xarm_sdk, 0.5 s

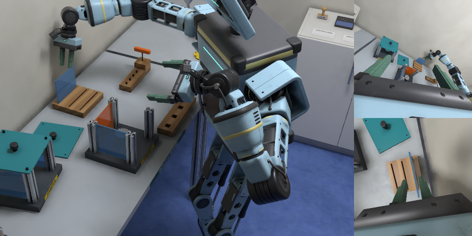R 535 -534 186, 22 23 -95, 71 -70 -1, 30. L 378 196 530, 61 -73 -29, -63 -68 39, 110. Base. Camera 792 1301 1325, -31 -72 -62, -93 37 3
right.set_servo_cartesian([535.2, -534.3, 185.9, -179.6, -18.7, 45.1])
right.set_gripper_position(228)
left.set_servo_cartesian([377.7, 195.7, 529.8, 126.9, -60.9, 6.5])
left.set_gripper_position(850)
base.move(0.0, 0.0, 0.0)

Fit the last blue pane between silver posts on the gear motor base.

right.set_servo_cartesian([537.9, -538.4, 178.9, -180.0, -18.6, 45.0])
left.set_servo_cartesian([377.6, 195.9, 529.8, 126.9, -60.9, 6.5])
base.move(0.0, 0.2, 0.0)
